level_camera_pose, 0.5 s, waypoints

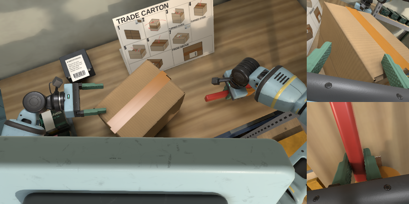R 306 910 368, -1 100 0, -26 0 96, 22. L -189 756 291, 96 22 16, 21 -18 -96, 92. Base. Camera 967, -1 94 34, 100 1 0
R577727342499600500474500596022 L453689323596522516521482404092 B500500500

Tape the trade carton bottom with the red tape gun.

R577737342501600500473500596058 L452693323595526517521485403092
